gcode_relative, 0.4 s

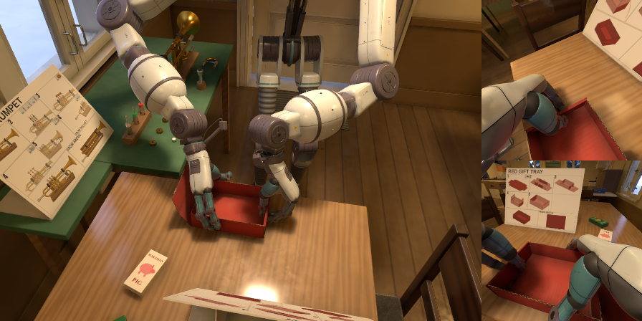R 652 -291 776, 11 48 -87, 97 -25 -1, 119, tips 22 -43 132, 31 143 144, 7 141 148. L 687 -161 766, 15 -42 -89, -31 -88 36, 4, tips 22 -48 151, 30 -71 153, 6 -72 153. Camera 1324 -274 1591, -72 4 -69, 4 100 1

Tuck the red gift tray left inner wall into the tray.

T1 G91 G1 X-0.1 Y-0.1 Z0.0
T2 G91 G1 X-0.4 Y-0.4 Z6.2 A2.9 B-1.2 C1.3 S7.7
T2 M100 (thumb) -1.4 17.6 6.2
T2 M100 (index) 0.6 -12.6 3.9
T2 M100 (middle) -0.2 -7.0 2.0
